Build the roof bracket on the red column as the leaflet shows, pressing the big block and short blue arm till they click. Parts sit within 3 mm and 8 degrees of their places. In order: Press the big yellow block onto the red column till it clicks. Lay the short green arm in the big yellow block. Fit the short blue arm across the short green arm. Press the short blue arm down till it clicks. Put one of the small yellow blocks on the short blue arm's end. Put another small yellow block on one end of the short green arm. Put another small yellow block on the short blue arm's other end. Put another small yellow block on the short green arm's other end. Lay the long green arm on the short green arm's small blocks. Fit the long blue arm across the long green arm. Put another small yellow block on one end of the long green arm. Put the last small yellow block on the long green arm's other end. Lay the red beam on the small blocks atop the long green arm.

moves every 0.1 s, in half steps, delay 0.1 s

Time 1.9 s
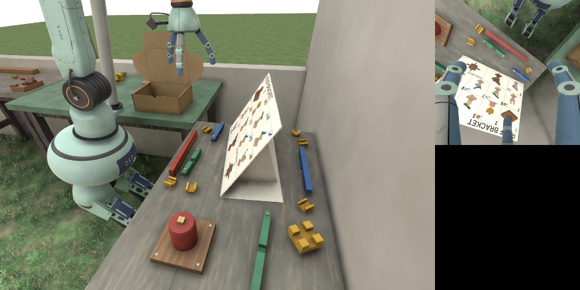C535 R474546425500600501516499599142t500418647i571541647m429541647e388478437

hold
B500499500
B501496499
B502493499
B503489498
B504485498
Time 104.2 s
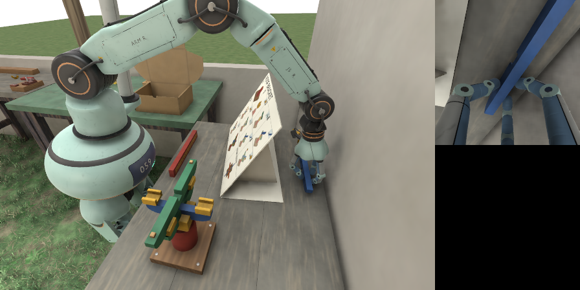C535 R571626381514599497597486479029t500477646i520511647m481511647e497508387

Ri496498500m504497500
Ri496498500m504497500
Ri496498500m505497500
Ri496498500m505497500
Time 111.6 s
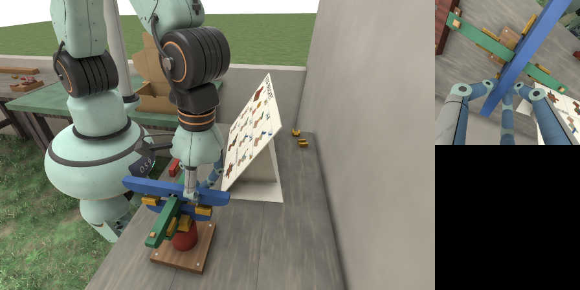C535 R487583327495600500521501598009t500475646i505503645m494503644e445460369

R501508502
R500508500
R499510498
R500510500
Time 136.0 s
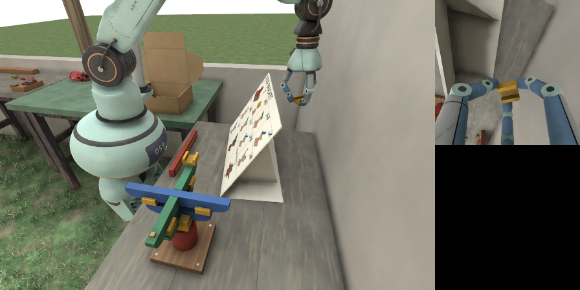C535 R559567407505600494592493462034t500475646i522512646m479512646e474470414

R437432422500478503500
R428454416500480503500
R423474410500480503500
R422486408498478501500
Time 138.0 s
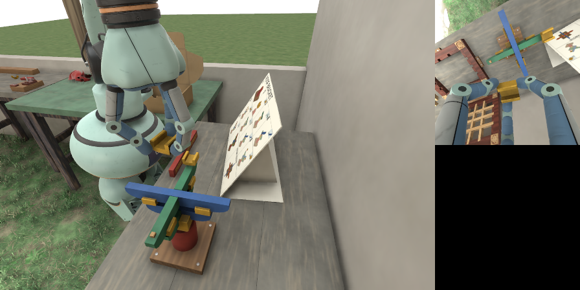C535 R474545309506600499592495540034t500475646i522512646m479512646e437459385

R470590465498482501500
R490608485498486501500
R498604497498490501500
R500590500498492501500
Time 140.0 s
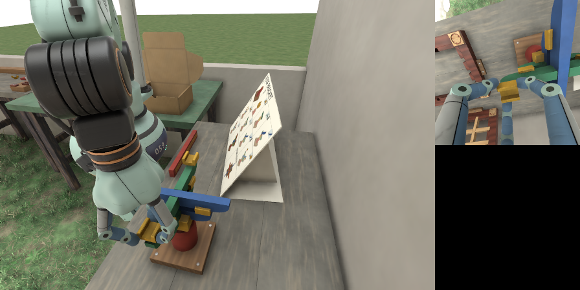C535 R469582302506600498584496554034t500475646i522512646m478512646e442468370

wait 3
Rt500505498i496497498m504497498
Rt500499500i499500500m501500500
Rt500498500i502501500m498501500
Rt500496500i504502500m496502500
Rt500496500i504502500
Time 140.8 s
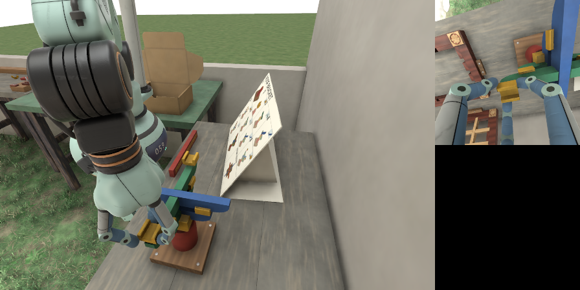C535 R469582302506600498584496553038t500472646i523513646m477513646e442468369

Rt500497500m497502500
Ri502501500
Ri501501500
R500490500i501501500m499501500
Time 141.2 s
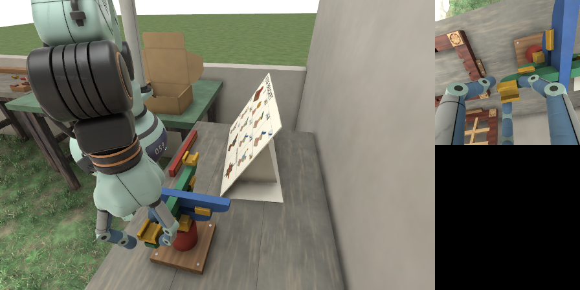C535 R469582302506600498584496553045t500469646i527515646m474515646e442468369

R498472501
R498460501
R498454501
R500458500
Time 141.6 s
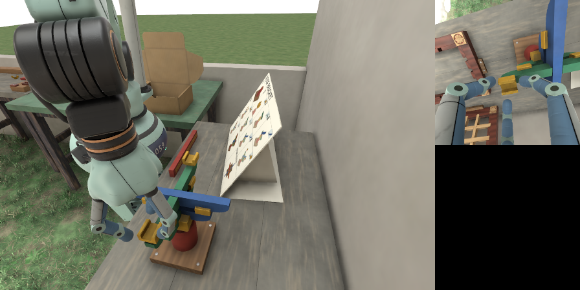C535 R468575302506600497584496554046t500469646i527515646m473515646e440465373

R500468500
R499482498
R499492498
R500498500
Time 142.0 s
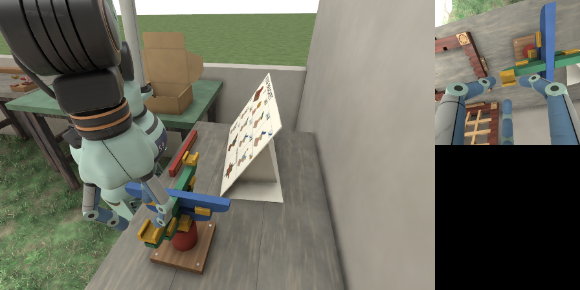C535 R468570302506600498584496554046t500469646i527515646m473515646e440464375

hold
hold
B497499500
B487496500
B473492500
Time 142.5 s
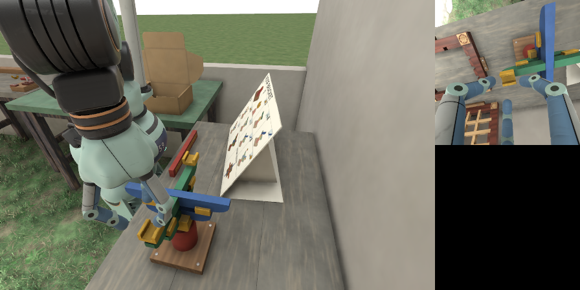C535 R468570302506600498584496554046t500469646i527515646m473515646e438464375

B460488500
B450484500
B445483500
B443483499
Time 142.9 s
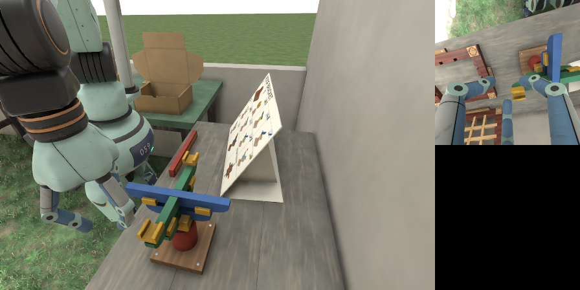C535 R448570301506600498584496554046t500469646i527515646m473515646e417464373

B445483499
B450484500
B459487500
B472492500
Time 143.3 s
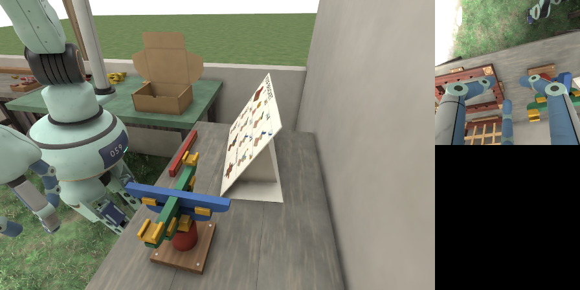C535 R424570300507600498584496553046t500469646i527515646m473515646e394464372

B486496500
hold
hold
hold
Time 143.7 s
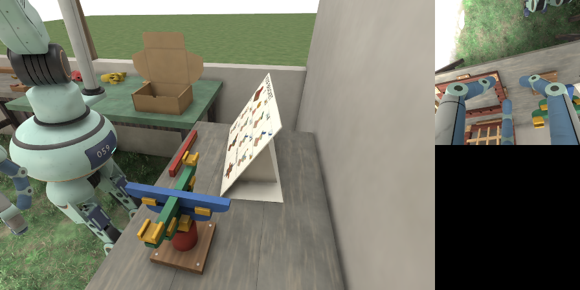C535 R419570300506600498584496553046t500469646i527515646m473515646e390464372

hold
hold
hold
hold
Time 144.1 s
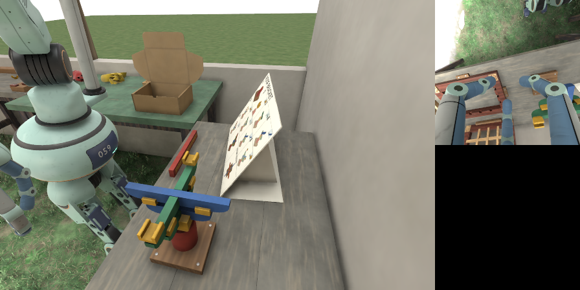C535 R419570300506600498584496553046t500469646i527515646m473515646e390464372

R509506523500502500500
R518512549500504500500
R530520577500508500500
R539528595501514502500
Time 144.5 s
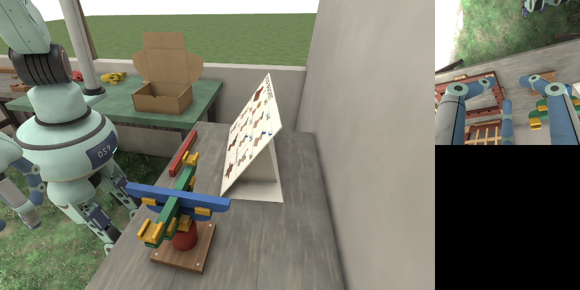C535 R421572307506600497586496551046t500469646i527515646m473515646e391462377

R544534606503520500500
R543534609503522500500
R545536611503522500500
R545536611503524500500
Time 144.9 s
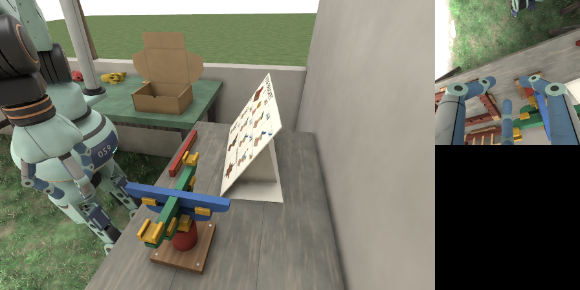C535 R430579330505600497592497538046t500469646i527515646m473515646e394459387

R545536611503524500500
R545536611503524500500
R545536611503524500500
R545536611503524500500
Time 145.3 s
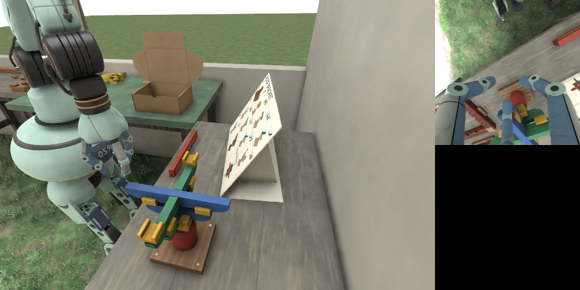C535 R440587354503600498598497521046t500469646i527515646m473515646e399458394

R545536611503524500500
R545536611503522500500
R546538612503522500500
R546538610503524500500
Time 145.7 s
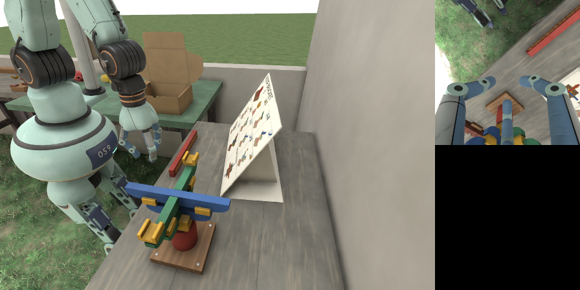C535 R449595378502600498600498504046t500469646i527515646m473515646e408460401

R546538610503524500500
R547536611503524500500
R543534605503520500500
R541534599503518500500
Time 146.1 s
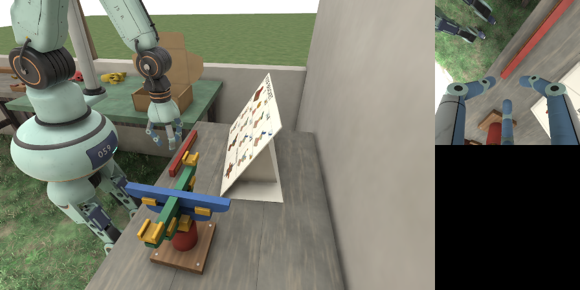C535 R459603402500600499599500486046t500469646i527515646m473515646e419465410

R534532582503514500500
R528528566503508500500
R521524547
R514520530502502499500
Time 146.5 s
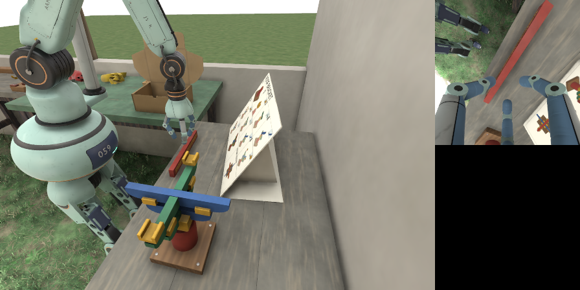C535 R465609419499600499597501478046t500469646i527515646m473515646e426470417

R507512513
hold
hold
hold
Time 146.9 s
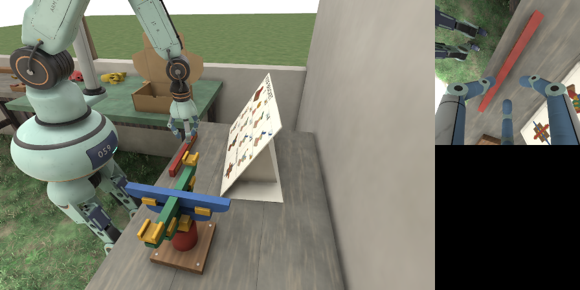C535 R466612421500600500597500477046t500469646i527515646m473515646e428472418

hold
R496520501
R491542501
R491552501
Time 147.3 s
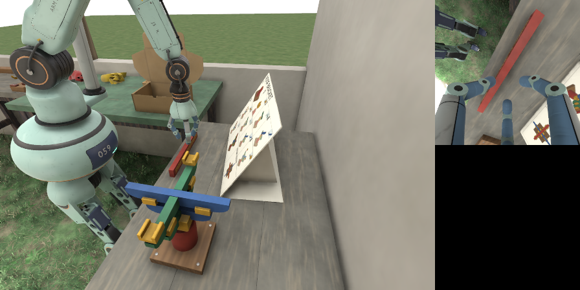C535 R466615421500600500597500477046t500469646i527515646m473515646e431474418

R494550502t500503500i497499500m503499500
R497540500t500505498i493497498m507497498
R500526500t500502500i497499500m503499500
R500512500t500507498i492495497m508495497
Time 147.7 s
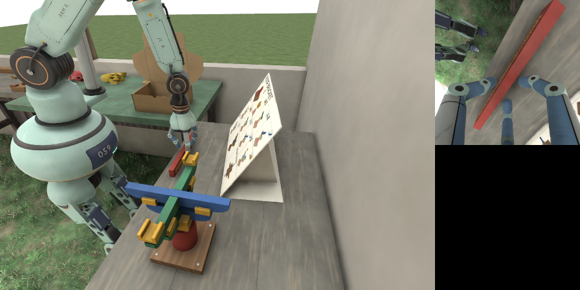C535 R465624421500600500597500477039t500472646i523514646m477514646e437480418

R500504500t500498501i501501501m498501501
R500500500t500506498i492495497m508495497
Rt500502501i500500502m500500502
Rt500502501i499499501
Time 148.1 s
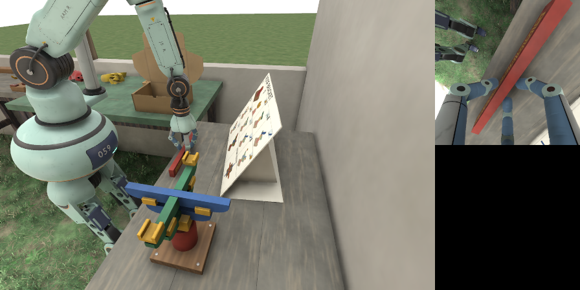C535 R465625421500600500597500477030t500476645i519511644m481511644e437481418

Rt500501502i500500502m500500502
Rt500503501i497498501m503498501
Rt500504500
Rt500501500i496498500m504497500
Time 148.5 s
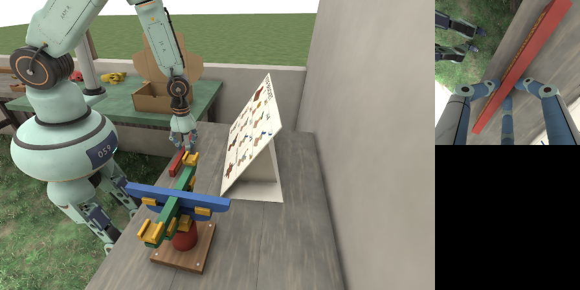C535 R465625421500600500597500477026t500478647i518510647m482510647e437481418

Ri495497500m505497500
Ri495497500m501500500
Ri495497500
Ri494496499
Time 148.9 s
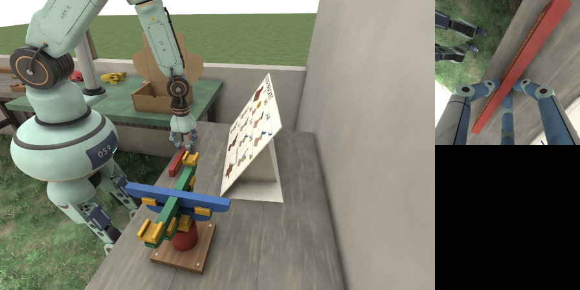C535 R465625421500600500597500477023t500477647i514509648m484510647e437481418

Rt500502499i498498499m502498499
Rt500511496i489492493m512492494
Rt500519491i481487486m521487487
Rt500524488i476484481m524485483
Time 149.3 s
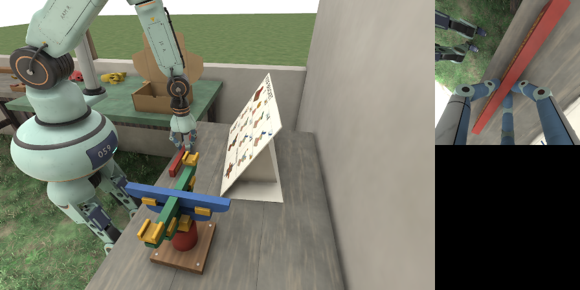C535 R465625421500600500597500477013t500478647i507507645m492507644e437481418

R500490500t500523488i480485484
R500470500i482485485m517486487
R500458500m518486486
R500458500
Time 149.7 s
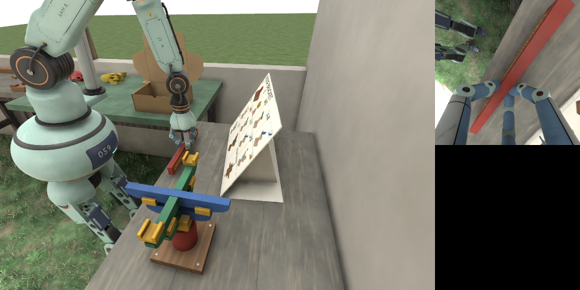C535 R465620421500600500597500477010t500479646i505507644m494507643e433477418

R500470500i483484486
Ri482485485
hold
hold
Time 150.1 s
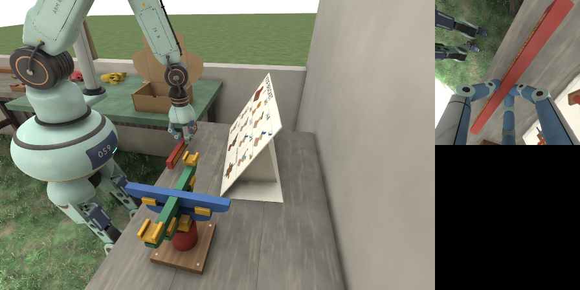C535 R465616421500600500597500477010t500479646i505507644m494507643e431474418

hold
R500474500
R499444496
R496418483
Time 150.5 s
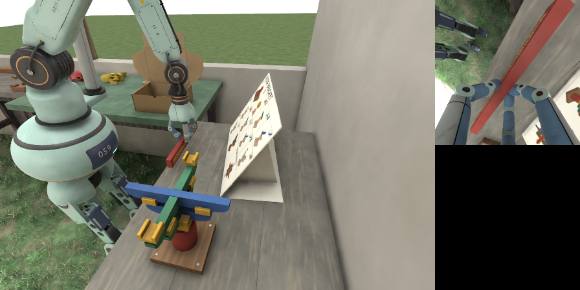C535 R465610421500600500597500477010t500479646i505507644m494507643e426470418

R493406463
R490412434
R485428407500500503500
R483438394
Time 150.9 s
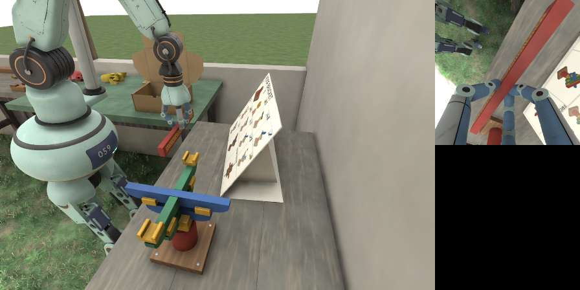C535 R462592408500600500597500477010t500479646i505507644m494507643e411460412

R484440391500500503500
R484440391500500503500
R484442391
R493446387500500503500
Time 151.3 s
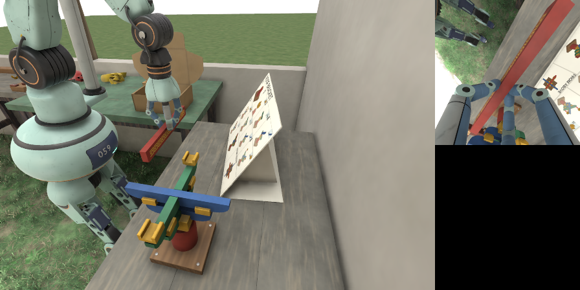C535 R459579385499600501597502477010t500479646i505507644m494507643e401456406

R505454386
R524470385
R540480383498500504500
R548484382
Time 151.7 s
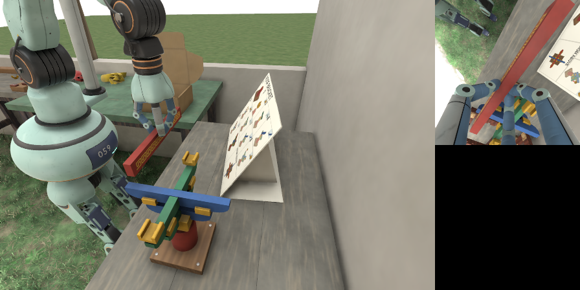C535 R463571360497600502597503477010t500479646i505507644m494507643e404460397

R549486386
R545488391498500501500
R540490401
R536492413
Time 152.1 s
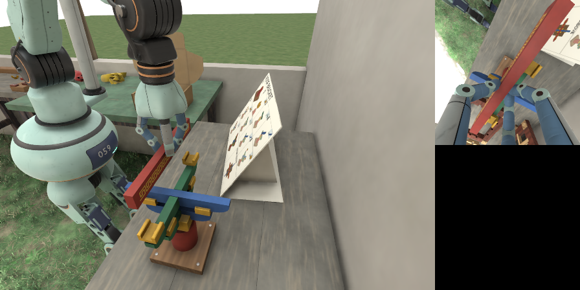C535 R473568337496600502597505478010t500479646i505507644m494507643e414469384

R529498430t500522489i481484484
R520510456
R510516476
R504512492i482485485
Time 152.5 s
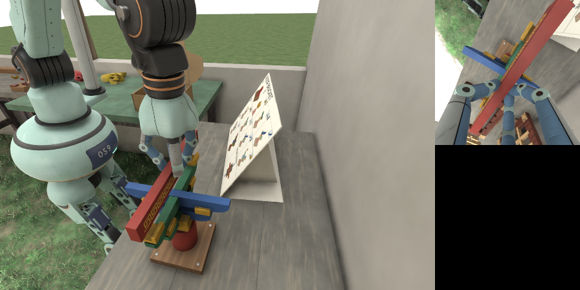C535 R477570326496600501597505478010t500479646i505507644m494507643e418475378

R502504499
hold
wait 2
R498502504
R497504507500498503500
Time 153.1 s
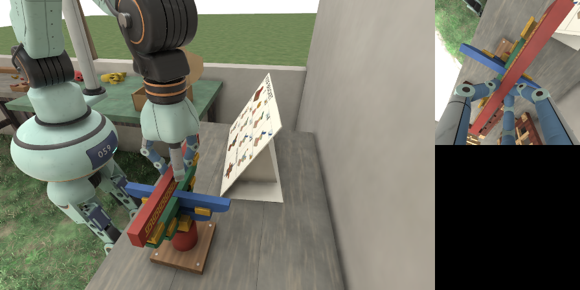C535 R477570326496600501597504478010t500479646i505507644m494507643e419475378

R499504508
R499504506
R500506503
R500508500
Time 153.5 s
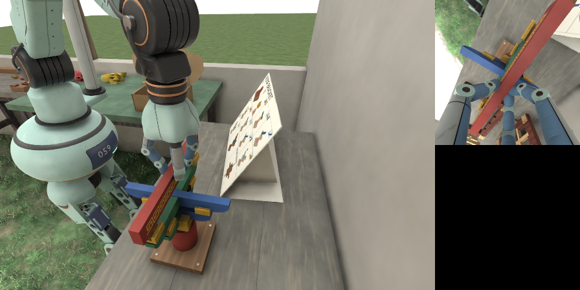C535 R477571327495600501597505478010t500479646i505507644m494507643e419475378

R500510500
R500510500
R500510500
R500508500
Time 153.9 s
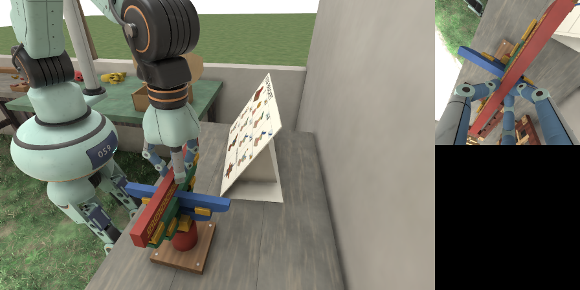C535 R477574327495600501597505478010t500479646i505507644m494507643e420476377

R500508500
R500508500
R500506500
hold
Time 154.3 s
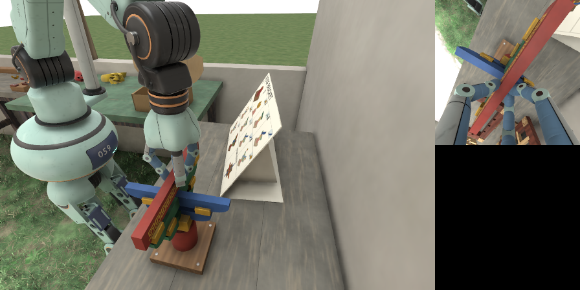C535 R477575327495600501597505478010t500479646i505507644m494507643e420477377

hold
R500502500t500511495i490492493m509493494
Rt500499500i499500500m501500500
Rt500498500i502501500m498501500
Rt500496500i504502500m497502500
Rt500491500i514507501m488506501
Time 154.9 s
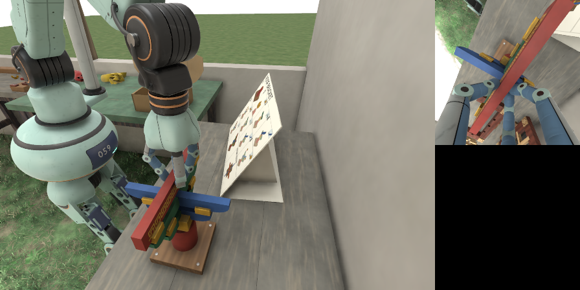C535 R477576328495600501597505478016t500476647i507509644m492508644e420477377

Rt500488500i518507502m485506502
Rt500494500m486505502
Rt500501500i509502501m491503502
Ri504500501
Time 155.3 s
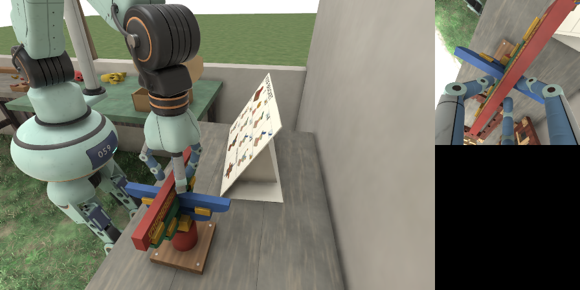C535 R477576328495600501597505478043t500467647i523515646m477514646e420477377

hold
R500488500i502500500
R500468500i501500500m499500500
R499446498
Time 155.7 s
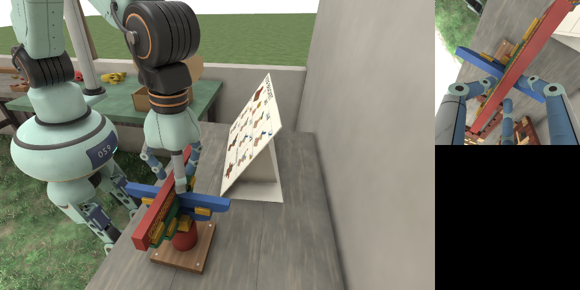C535 R477573327495600501597505478043t500470647i526515646m475515647e419476378

R495426496
R480424490t500489500i510506500m489506500
R460438479t500485500i514508500m486508500
R449458473i512507500
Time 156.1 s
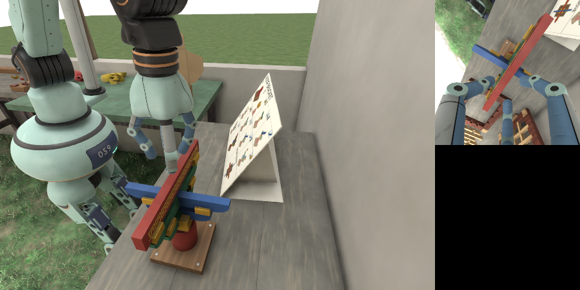C535 R473558325495600501598505478060t500461647i533519647m467519647e414471380

R450474474
R459482477
R471490484t500499500
R480494490
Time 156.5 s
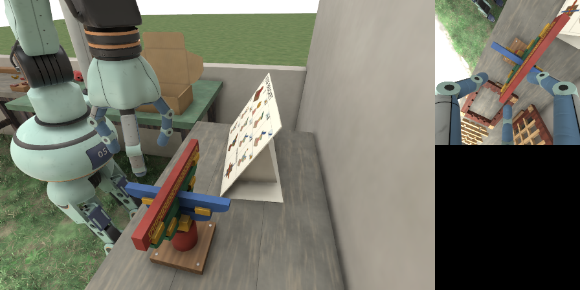C535 R464553320495600501598505478074t500455647i539522647m461523647e409468380

hold
hold
hold
hold
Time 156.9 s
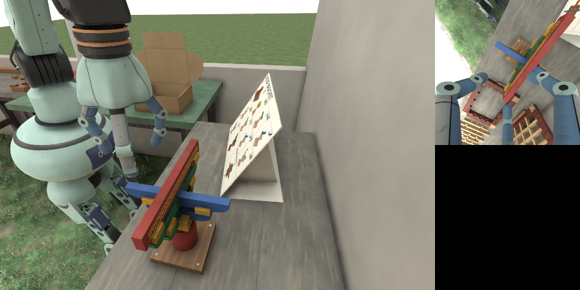C535 R463553320495600501598505478075t500455647i539522647m461523647e408468380

hold
hold
hold
hold
